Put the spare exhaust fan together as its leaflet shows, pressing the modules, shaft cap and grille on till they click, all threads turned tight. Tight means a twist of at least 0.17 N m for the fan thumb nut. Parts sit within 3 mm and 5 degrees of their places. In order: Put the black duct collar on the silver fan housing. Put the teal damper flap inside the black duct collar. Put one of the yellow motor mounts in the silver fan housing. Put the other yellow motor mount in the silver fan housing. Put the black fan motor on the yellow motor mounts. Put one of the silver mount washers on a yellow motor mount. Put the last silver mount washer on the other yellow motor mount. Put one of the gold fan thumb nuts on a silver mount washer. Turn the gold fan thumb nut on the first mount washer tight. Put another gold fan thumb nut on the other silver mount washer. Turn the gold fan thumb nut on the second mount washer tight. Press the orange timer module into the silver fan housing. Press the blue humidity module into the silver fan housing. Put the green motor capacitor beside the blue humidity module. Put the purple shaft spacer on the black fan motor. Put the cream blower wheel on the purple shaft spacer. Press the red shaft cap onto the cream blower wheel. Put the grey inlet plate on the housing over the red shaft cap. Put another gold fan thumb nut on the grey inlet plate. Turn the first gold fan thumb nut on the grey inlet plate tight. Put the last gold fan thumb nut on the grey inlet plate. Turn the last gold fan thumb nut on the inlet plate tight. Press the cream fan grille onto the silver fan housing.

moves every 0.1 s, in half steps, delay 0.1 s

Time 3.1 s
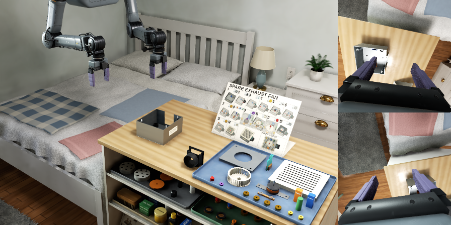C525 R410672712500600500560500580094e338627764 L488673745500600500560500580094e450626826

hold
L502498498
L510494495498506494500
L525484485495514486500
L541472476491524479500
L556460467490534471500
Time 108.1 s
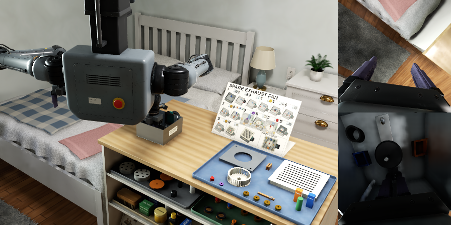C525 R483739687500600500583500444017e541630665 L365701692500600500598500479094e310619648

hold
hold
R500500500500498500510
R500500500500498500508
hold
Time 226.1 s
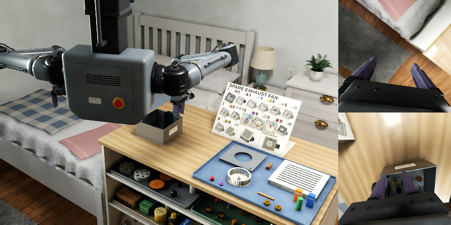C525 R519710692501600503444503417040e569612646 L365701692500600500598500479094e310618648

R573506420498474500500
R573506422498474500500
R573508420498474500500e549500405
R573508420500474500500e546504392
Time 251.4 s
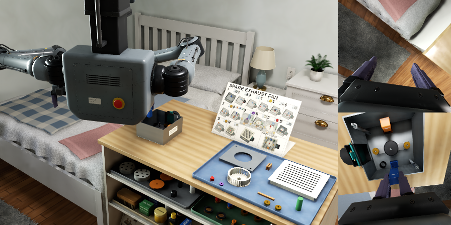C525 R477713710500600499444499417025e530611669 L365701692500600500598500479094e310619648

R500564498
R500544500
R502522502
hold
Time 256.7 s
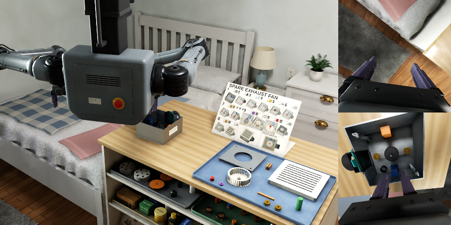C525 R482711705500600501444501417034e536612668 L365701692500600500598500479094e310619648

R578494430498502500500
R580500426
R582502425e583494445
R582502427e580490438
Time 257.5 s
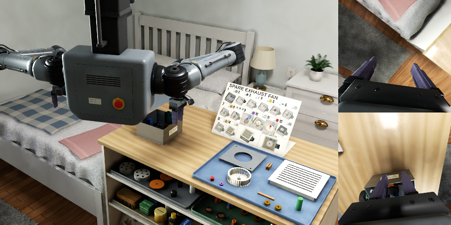C525 R517711673500600500443500418037e572609642 L365701692500600500598500479094e310619648

R582508425
R582508427e554510393
R582508427
R582508427498502498500
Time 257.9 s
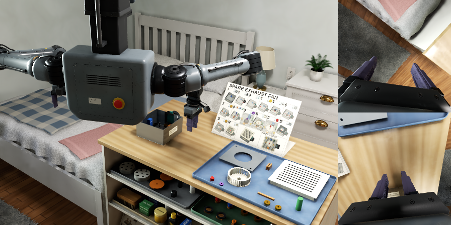C525 R535712656499600501442500418037e587611619 L365701692500600500598500479094e310619647

R580510424
R578510424
R577510422500500500500
R577510422500502500500e488540353
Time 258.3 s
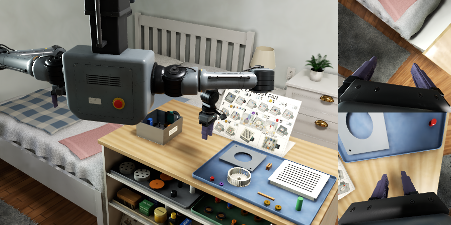C525 R553714639500600500442500419037e593619589 L365701692500600500598500479094e310619647

R577508420e475520366
R577508420e469496378
R577508418e464478392
R575508418e461472406
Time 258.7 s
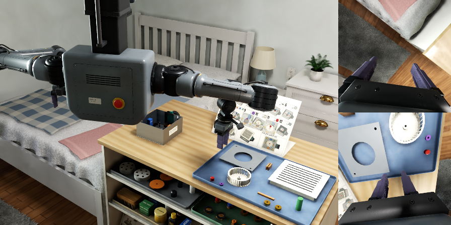C525 R569716621499600500441500419037e588623558 L365701692500600500598500479094e310619648

R575508418
R573508418500502498500
R573508418
R573508418e459486446
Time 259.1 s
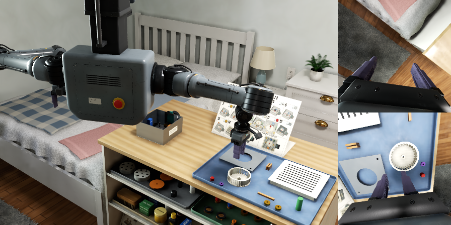C525 R585718603500600500441500420037e578618539 L365701692500600500598500479094e310619648

R573508418e464492458
R571508418e468492464
R571508418500502500500e475494475
R573508416e483494483
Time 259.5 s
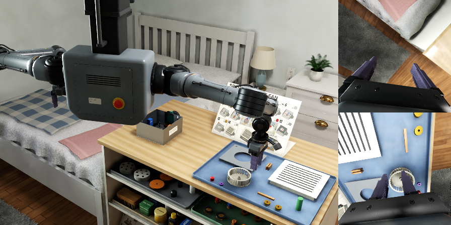C525 R601720585500600500440500420037e570615529 L365701692500600500598500479094e310619648

R573508418e490494491
R573508418e494494494
R573508416e502496502
R573508418e509496511
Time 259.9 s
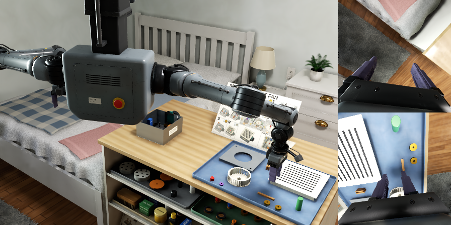C525 R617721566500600500440500420037e567614527 L365701692500600500598500479094e310619648

R573508418500502500500e515504515 Le500498498
R571506420
R556506437
R541506456498500498500
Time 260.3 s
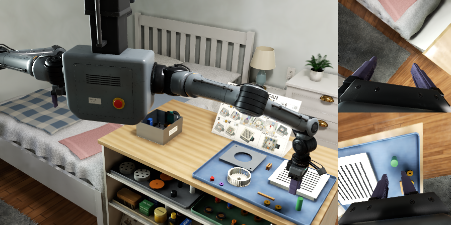C525 R632723548499600501439500421037e571615530 L365701692500600500598500479094e310618648

R521502475
hold
hold
hold
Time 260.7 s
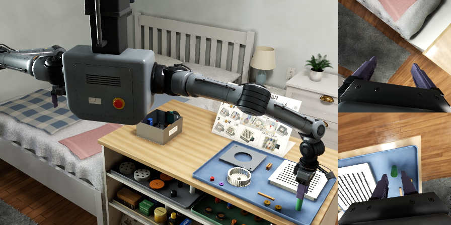C525 R636723544500600500439500421037e573615533 L365701692500600500598500479094e310618648

R500512502
R500524502
R498532504
R498536502
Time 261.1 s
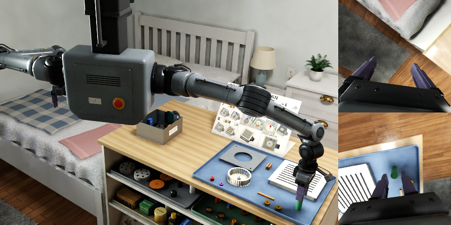C525 R636727544500600500439500421037e574616533 L365701692500600500598500479094e310618648

R500532500
R500524500
hold
R500502500
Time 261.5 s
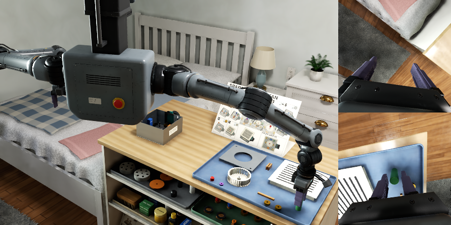C525 R636733544500600500439500421037e575620535 L365701692500600500598500479094e310618648

R500500498500500500463
hold
hold
hold
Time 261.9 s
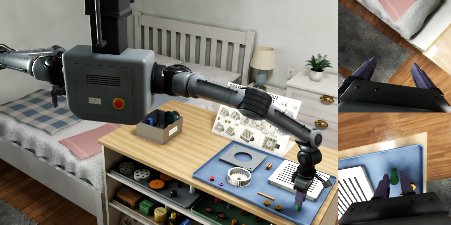C525 R636733544500600500439500421023e575620535 L365701692500600500598500479094e310618648

hold
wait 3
R494478508
R483458521e481480475
R461464544
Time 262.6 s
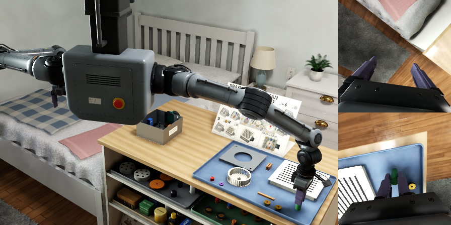C525 R635731545500600500439500421021e575619535 L365701692500600500598500479094e310618648

R440478567
R429484578
R431486580
R431486580e489502487
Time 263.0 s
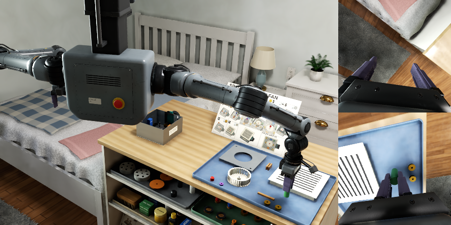C525 R624725558500600500439500421021e569615529 L365701692500600500598500479094e310618648

R431486580e494506494
R429486580e502504502
R429486578500498502500e508502506
R431486580e513508513
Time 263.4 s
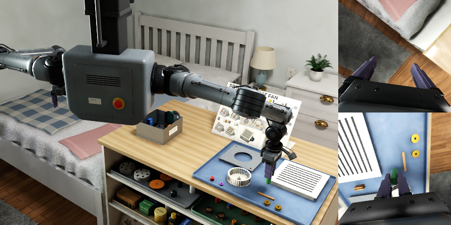C525 R609722576500600500439500421021e568615527 L365701692500600500598500479094e310618648

R431486580
R429486580
R431484580500498500500
R431486580e537512546
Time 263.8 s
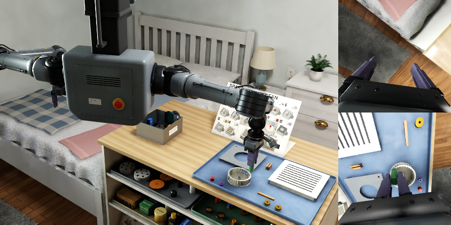C525 R594719593500600500440500420021e572617532 L365701692500600500598500479094e310619648

R431486580e541506558
R431486580e546496573
R429486578
R429484580502498502500
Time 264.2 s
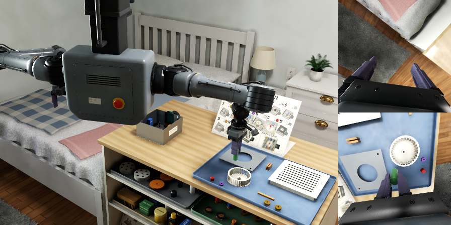C525 R579715611500600499440500420021e582618545 L365701692500600500598500479094e310618648

R429486580
R431486580
R431486580
R429484580
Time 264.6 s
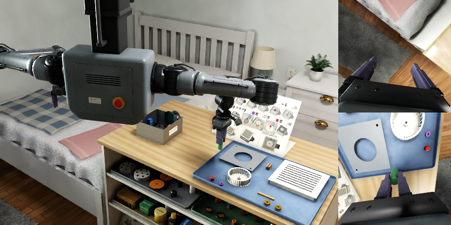C525 R563712629500600500441500419021e590620566 L365701692500600500598500479094e310618648

R429484580
R429486578500498500500
R429486580e491496628
R429486580e481476627
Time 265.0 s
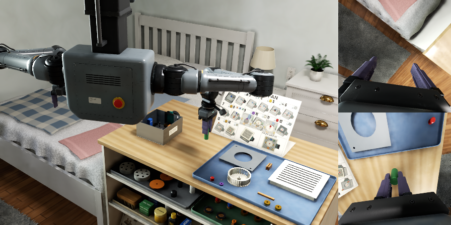C525 R548709647500600500442500419021e593623593 L365701692500600500598500479094e310618648

R431484580e469458622
R431484578e459448616
R431484578500498502500e446444609
R431484580e438454601
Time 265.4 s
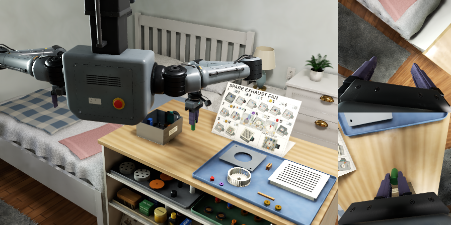C525 R531705667500600500442500419021e583612627 L365701692500600500598500479094e310618648

R431486578e435462590
R429488578e429466584
R431488580e432482574
R431492580e428496570
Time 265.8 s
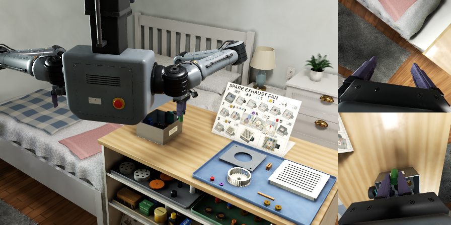C525 R518703682500600500442499418021e572605642 L365701692500600500598500479094e310618648

R429496580502498500500
R429498578
R429500578
R431502578
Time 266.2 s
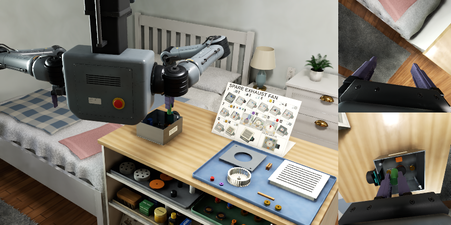C525 R503701700500600500443500418021e556605657 L365701692500600500598500479094e310618648

R436506574
R446518561
R459532546500498500500e432516526
R478552527
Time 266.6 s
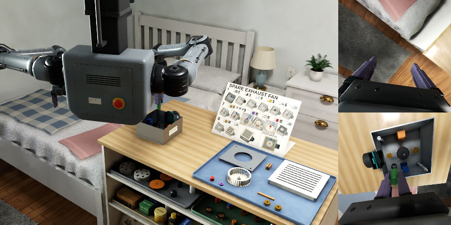C525 R489703716499600500443500418021e537609667 L365701692500600500598500479094e310618648

R491566514
R498574504
R500574500
R500562500
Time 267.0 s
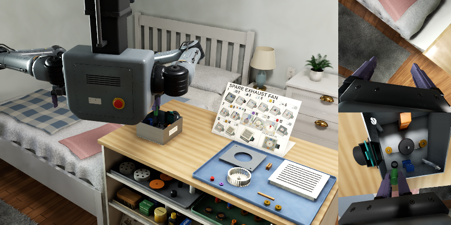C525 R486719720500600500444499417021e529619670 L365701692500600500598500479094e310618648

R500542498
R502520500
R502506500
hold
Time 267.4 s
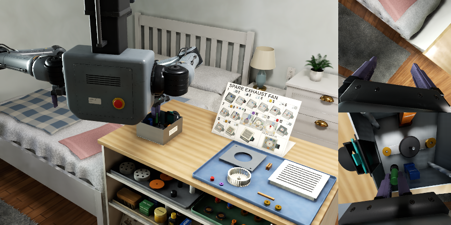C525 R485727720499600500444500417021e528623670 L365701692500600500598500479094e310618648

hold
hold
R500502500
R500504500
R500508500
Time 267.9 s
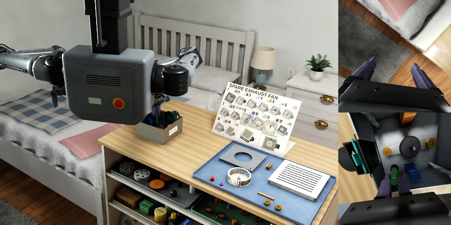C525 R486727720499600500444500417021e528623670 L365701692500600500598500479094e310618648

R500508500
R500508500
R500506500
R500506500
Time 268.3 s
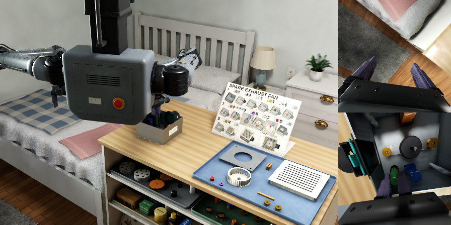C525 R486729720500600500444500417021e528624670 L365701692500600500598500479094e310618648

hold
R500502500
hold
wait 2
R500508500
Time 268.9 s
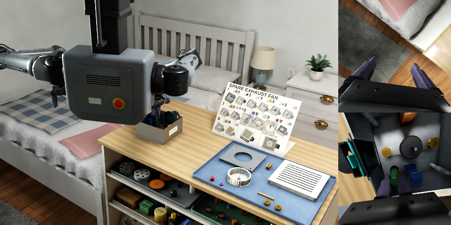C525 R486730720500600500444500417021e528625670 L365701692500600500598500479094e310618648

R500514500
R500516500
R500514500500500498500
R500510500
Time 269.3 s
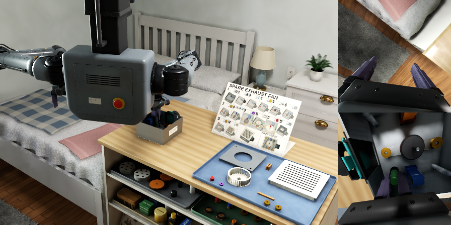C525 R486733720500600500444500417021e527627670 L365701692500600500598500479094e310618648

hold
R500502500
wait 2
R500502500500500500510
R500502500500500500508
hold
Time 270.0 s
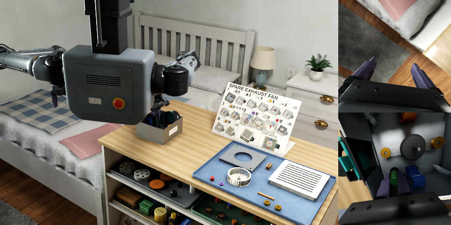C525 R486734720500600500444500417021e526627670 L365701692500600500598500479094e310618648

hold
hold
hold
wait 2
R500486500
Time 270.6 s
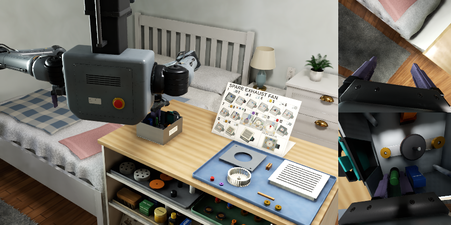C525 R486734720500600500444500417029e526628670 L365701692500600500598500479094e310618648

R500470500
R500448502
R500430498
R508424492500498500500
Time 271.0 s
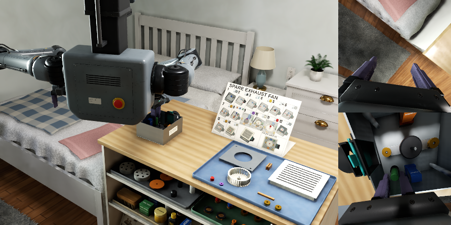C525 R485727720500600500444500417029e528624670 L365701692500600500598500479094e310618648

R517430485500496500503
R530448468500492500500
R543466450498486500500
R558484435498482500500
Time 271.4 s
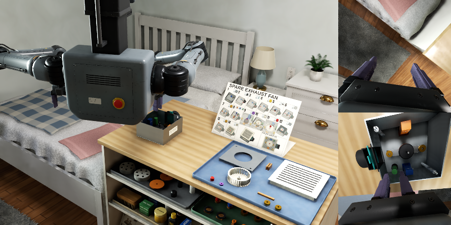C525 R490712715500600501448501415029e540613666 L365701692500600500598500479094e310618648

R568494428500478500500e585478457
R573500422500478500500
R573500422498478500500
R571502422498476500500
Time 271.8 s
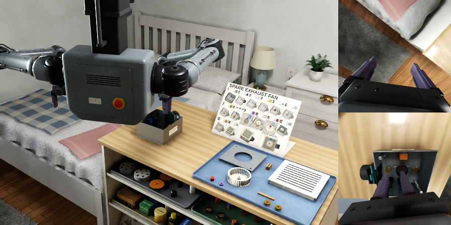C525 R503710700500600501460501408032e555610658 L365701692500600500598500479094e310618648

R571504422498476500500
R573506422498478500500e566494434
R572508424500478500500e562496427
R570512424500478500500e561504421
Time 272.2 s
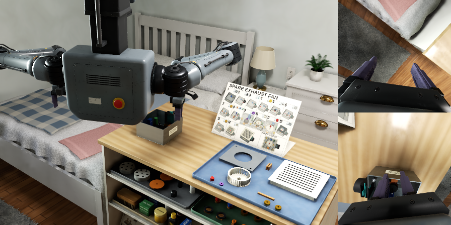C525 R521711681500600500479500402032e575609639 L365701692500600500598500479094e310618648

R571516422500478500500e559510413
R570516424500478500500
R570518424498478500500
R570518424498478500500e546536390
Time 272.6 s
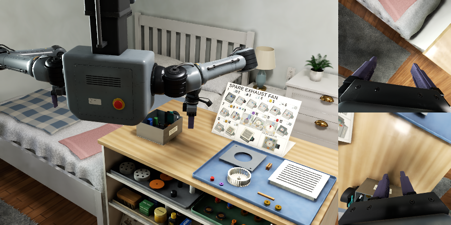C525 R534714666500600501494501400032e584611624 L365701692500600500598500479094e310619647

R571516422500478498500
R573518422500478498500
R570518424500476500500
R570516424500476500500
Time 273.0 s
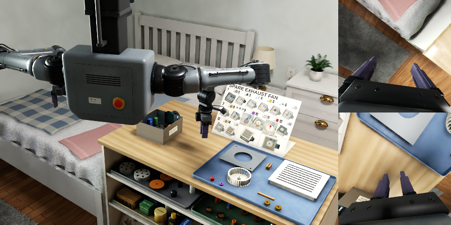C525 R550718649500600500511500401032e593618598 L365701692500600500598500479094e310618648

R569516422500478500500
R571518422500478498500
R573518422500476498500e474512388
R572516424498476498500e470506400
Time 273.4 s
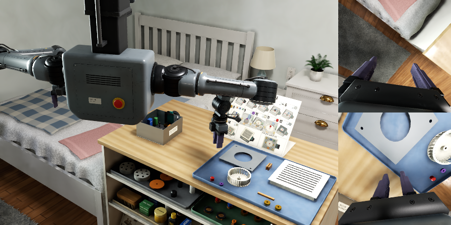C525 R565721631500600501529501404032e591625569 L365701692500600500598500479094e310618648

R572516424498478498500e465506404
R570518426500478500500e463502414
R571518422500476500500e462496426
R573516422500476500500e463496438
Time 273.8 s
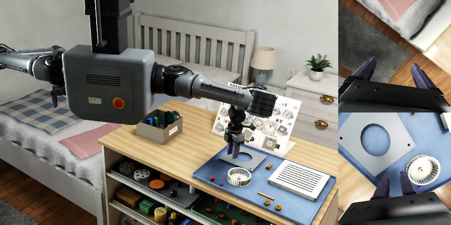C525 R580725614500600500545500411032e583626548 L365701692500600500598500479094e310618648

R568516428500478500500e467494446
R553512441500482498500e476492465
R538508458500488498500e485492479
R521504479500494500500e493498490
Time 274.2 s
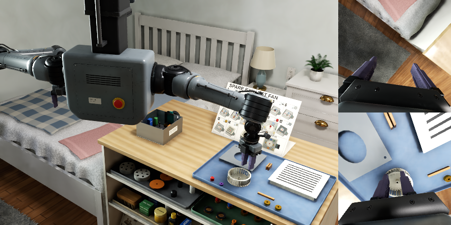C525 R594729598500600500559500419032e576624537 L365701692500600500598500479094e310618648

R506502496500498500500
hold
hold
hold
